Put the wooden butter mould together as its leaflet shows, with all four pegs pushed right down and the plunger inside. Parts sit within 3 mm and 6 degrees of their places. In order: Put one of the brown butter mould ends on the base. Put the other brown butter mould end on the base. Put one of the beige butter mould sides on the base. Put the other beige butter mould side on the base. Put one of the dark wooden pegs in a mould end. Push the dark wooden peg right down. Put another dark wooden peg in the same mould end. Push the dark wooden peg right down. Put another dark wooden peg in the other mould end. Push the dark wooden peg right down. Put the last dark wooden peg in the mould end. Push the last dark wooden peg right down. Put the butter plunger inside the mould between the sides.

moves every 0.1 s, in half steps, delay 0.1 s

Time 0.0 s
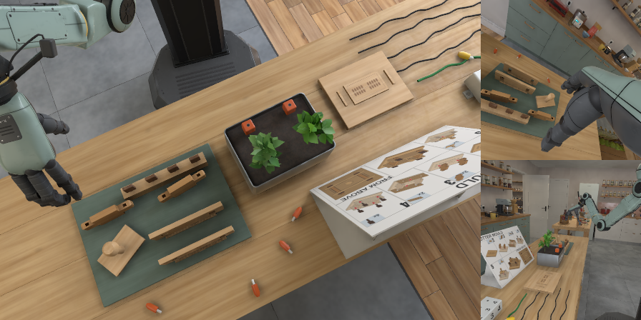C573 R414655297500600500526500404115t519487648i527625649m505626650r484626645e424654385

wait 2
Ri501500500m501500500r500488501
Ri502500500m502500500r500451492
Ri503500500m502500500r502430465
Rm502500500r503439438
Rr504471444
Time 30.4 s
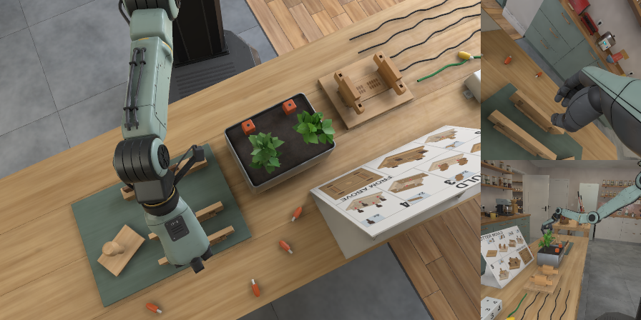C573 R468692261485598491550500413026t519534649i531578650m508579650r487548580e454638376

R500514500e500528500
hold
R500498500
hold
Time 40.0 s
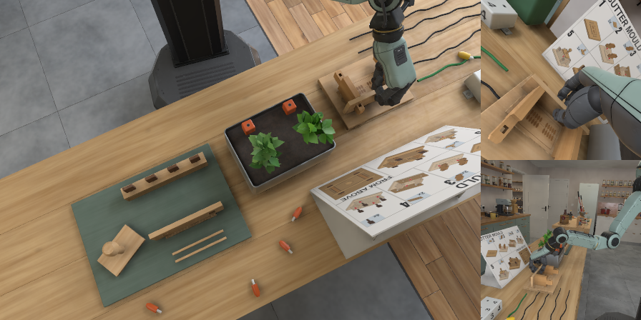C573 R586711361486599494554503416010t520543647i528575648m504572647r487548580e499663427

Rt500497500i500503500m500503500
Rt500496500i500503500m500503500
Rt500496500
Rt500493501i501504501m502504502
R500496500t499493501i502503501m503504502
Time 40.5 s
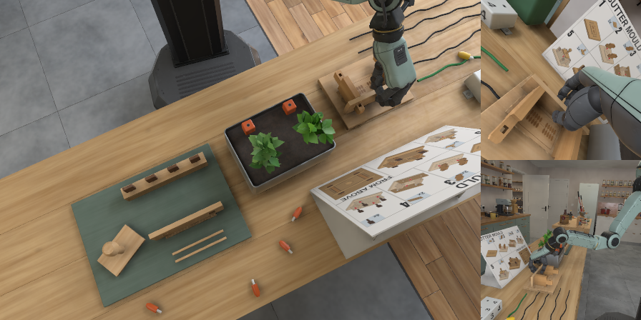C573 R586711361486599494554503416018t520539647i528578648m504575647r487548580e499663427

R500476500t499494501i502503501m503504502
R496452501i501501501m502503501
R481434500t500498500i501500501m501502501
R462430500
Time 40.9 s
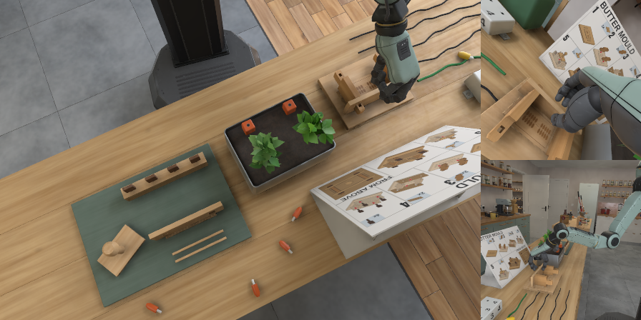C573 R585703361486599494554502416028t519533648i530581649m507580649r487548580e499663427

R436436502
R413448503503500499500
R400458503
R396466503503500499500
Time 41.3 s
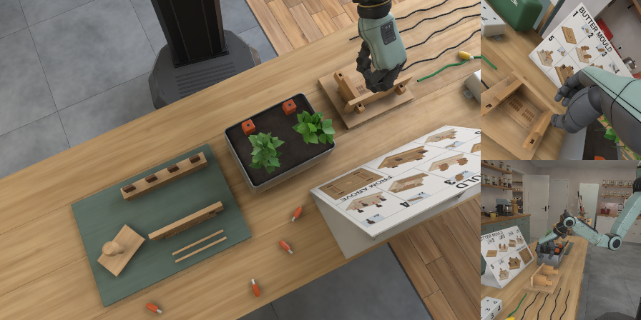C573 R570690361488599494554501416029t519532648i531580650m508580650r487548580e492667428

R394472501
R394474501502498501500
R393474498
R392476496502500501500
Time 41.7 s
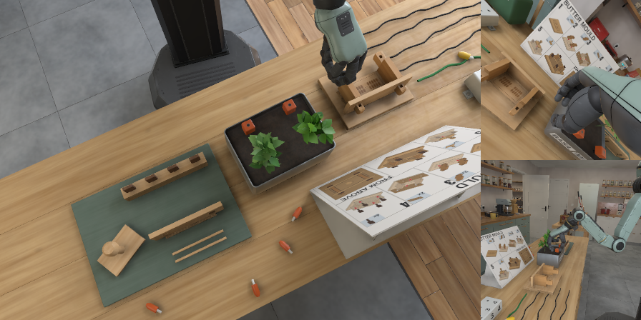C573 R547683362490599494555501416029t519532648i531580650m508580650r487548580e479673432

R392478494504500499500
R394478490
R393480486502502501500
R392484481503502499500
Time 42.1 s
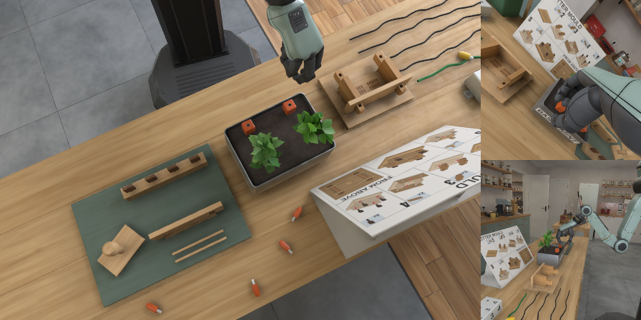C573 R524678360491600495555501417029t519532648i531580650m508580650r487548580e467677434

R392486475
R395490467502502501500
R399496460503504499500
R403500449
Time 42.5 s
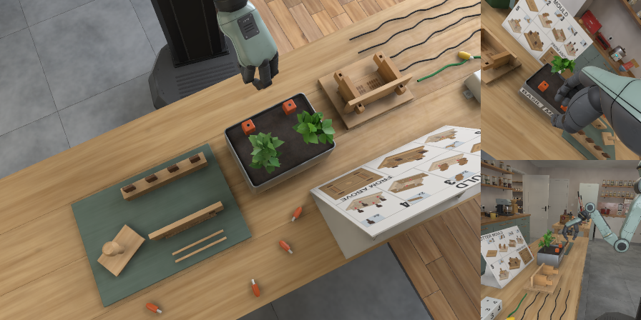C573 R501675355493600497554501416029t519532648i531580650m508580650r487548580e459678435

R413506438500504500500
R423514428501504498500
R432520419501504498500
R440522413500504500500
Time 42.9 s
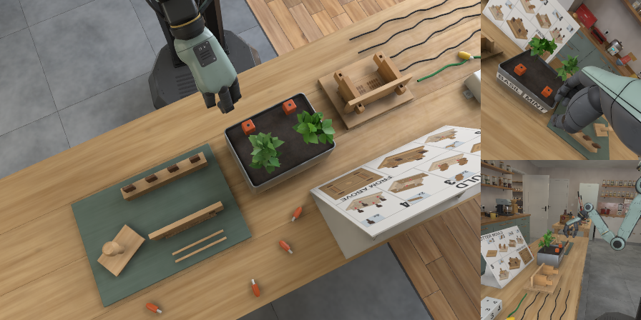C573 R482677340496600498552501415029t519532648i531580650m508580650r487548580e455677429

R450526408500504500500
R457528406501502498500
R464530404
R469532401498502499500
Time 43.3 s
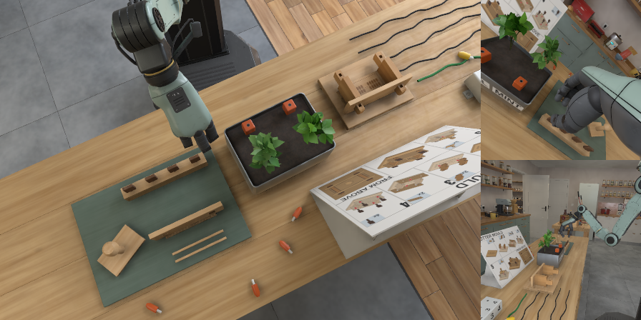C573 R471683320497600500551502414029t519532648i531580650m508580650r487548580e451673417

R474532401498502499500
R478534400497502497500
R481534403
R485534406498500499500
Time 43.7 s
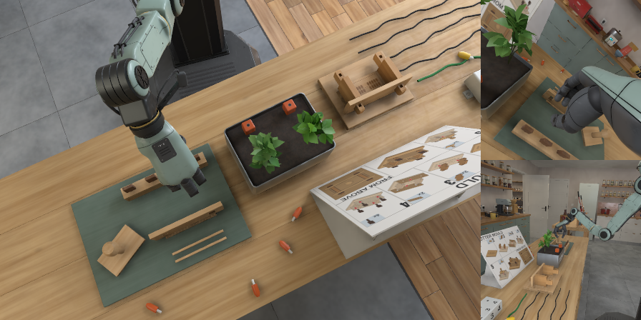C573 R465690298499600501550501413029t519532648i531580650m508580650r487548580e449666403

R487536413498500499500
R488538420
R493540439496502499500
R497538459
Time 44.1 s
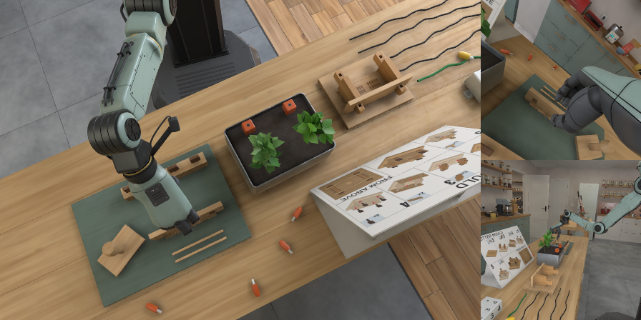C573 R461699280500600501550501413029t519532648i531580650m508580650r487548580e447657388

R500526481
hold
hold
hold
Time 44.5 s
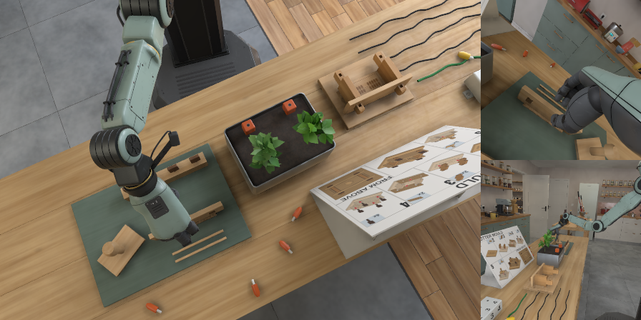C573 R461703276500600500549500413029t519532648i531580650m508580650r487548580e446653385

hold
hold
hold
R503500499
hold
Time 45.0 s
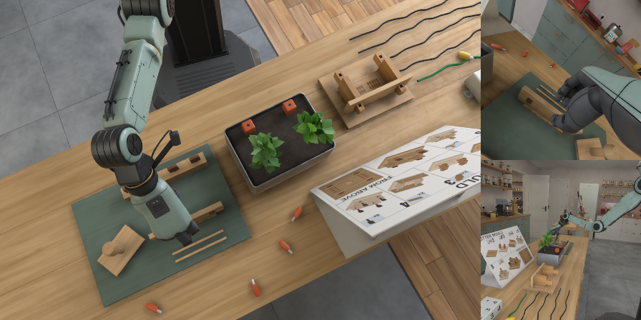C573 R461703276500600500549500413029t519532648i531580650m508580650r487548580e446654385

hold
R500522500
R500542500
R500544500
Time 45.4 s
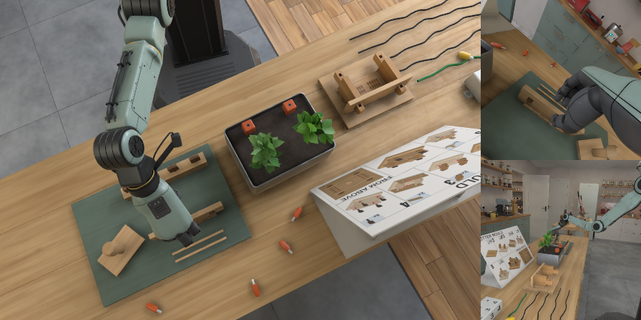C573 R461706276500600500549500413029t519532648i531580650m508580650r487548580e446654385

R500532500
R500516500
hold
hold
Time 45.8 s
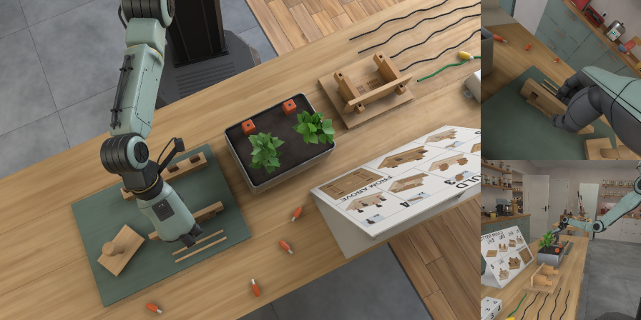C573 R461712276500600500549500413029t519532648i531580650m508580650r487548580e446654385

hold
hold
hold
R499500502
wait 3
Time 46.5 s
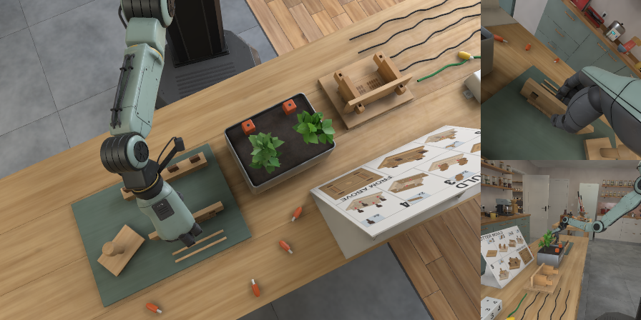C573 R461712276500600500549500413029t519532648i531580650m508580650r487548580e446654386

Rt499503501i498497500m499497500
Rt501509499i498494499m499494498
Rt501510499m499494498
Rt502512498i499494499m499494498
Rt502510498i499494498m499494497
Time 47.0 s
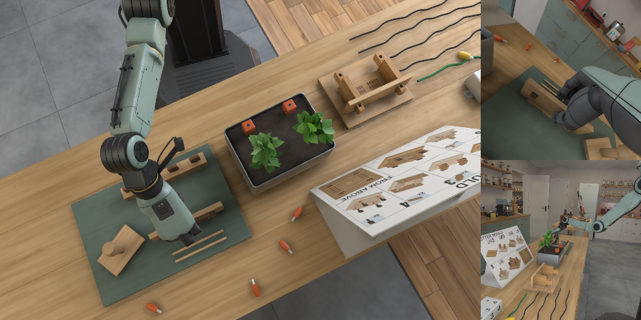C573 R461712276500600500549500413015t520540648i529575649m507575648r487548580e446654386

Rt502510498i499494498m499494497
Rt501511497i499494498m499494497
Rt501512496i500494498
Rm500494497
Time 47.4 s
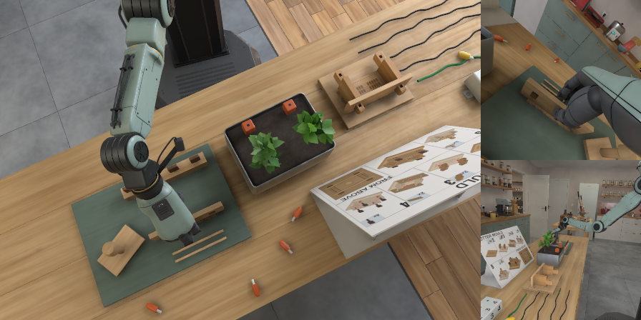C573 R461712276500600500549500413007t521545647i528572648m505571646r487548580e446654386

hold
hold
R498472506
R495446515
R491436535500498500500
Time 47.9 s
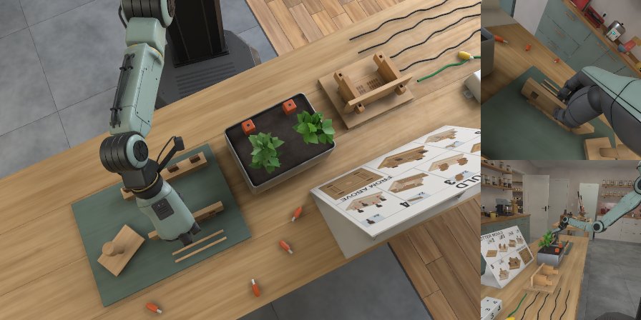C573 R461710276500600500549500413007t521545647i529572648m505570646r487548580e446654386

R489438553
R484440566
R481442578503498499500
R482444587
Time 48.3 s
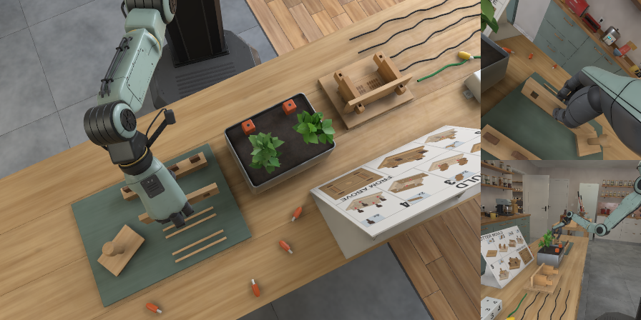C573 R458696287500600499550499413007t521545647i529572648m505570646r487548580e445661394

R486446592504498501500
R493450597504496501500
R502456602
R512464603
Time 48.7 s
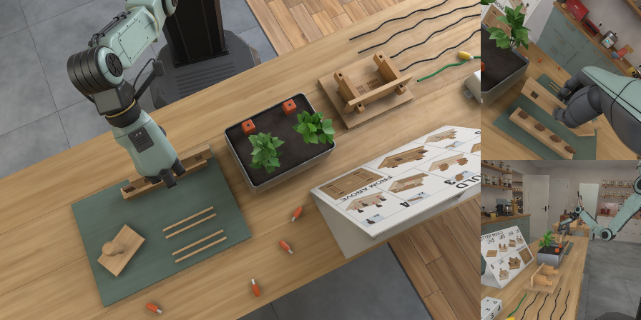C573 R456684307500600498551499414007t521545647i529572648m505570646r487548580e444668406

R522474604
R536484602504498499500
R547492600
R555500596
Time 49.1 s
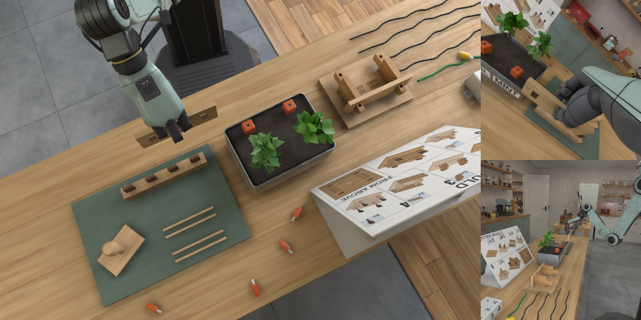C573 R461678329500600499552499415007t521545647i529572648m505570646r487548580e447674420

R562510592
R568518586
R573524579
R577528574
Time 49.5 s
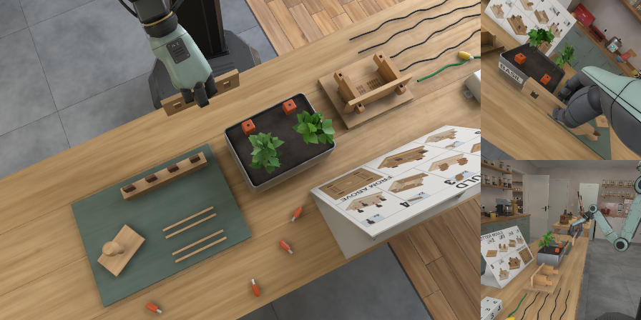C573 R474680349500600499552500415007t521545647i529572648m505570646r487548580e451679437

R580530571
R581530567
R579528560
R579528554
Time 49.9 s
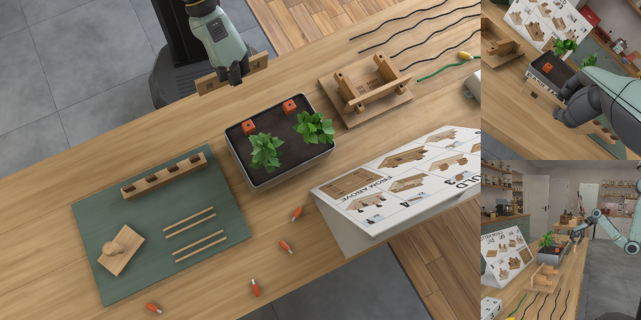C573 R492686365499600500552501415007t521545647i529572648m505570646r487548580e450680453

R581526548
R584526547
R589526544
R592524539
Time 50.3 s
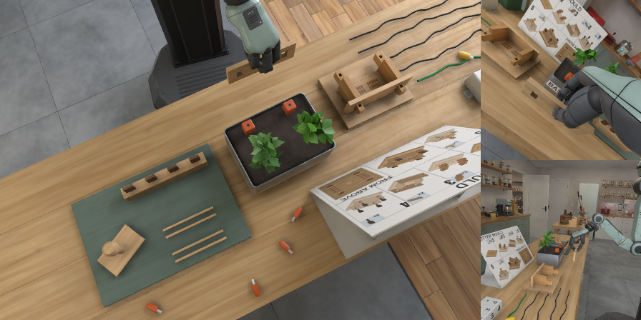C573 R510692376499600500552501415007t521545647i529572648m505570646r487548580e447680458

R597524536
R601524531501500498500
R603522526
R604522522
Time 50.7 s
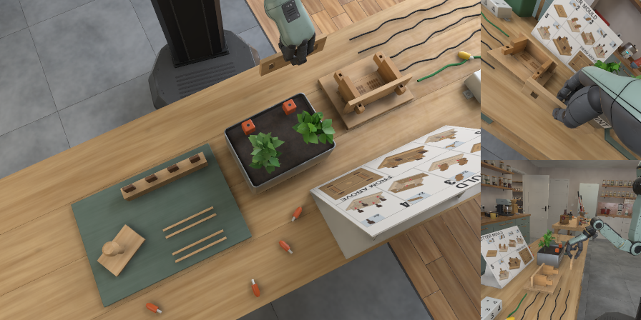C573 R532698384499600500552501415007t521545647i529572648m505570646r487548580e451680453

R606520516
R606518510501502498500
R603518507
R596522504
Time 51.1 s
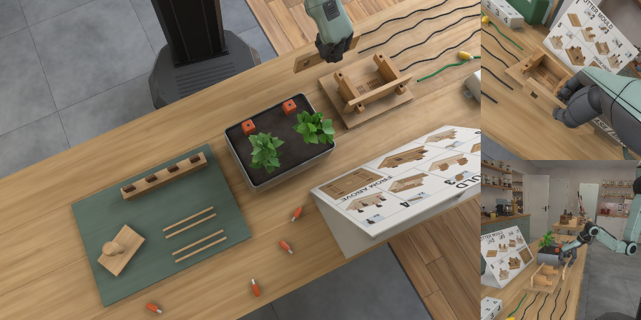C573 R555703388499600500551501414007t521545647i529572648m505570646r487548580e465679446

R573526501
R546528501499500497500
R523518499
hold
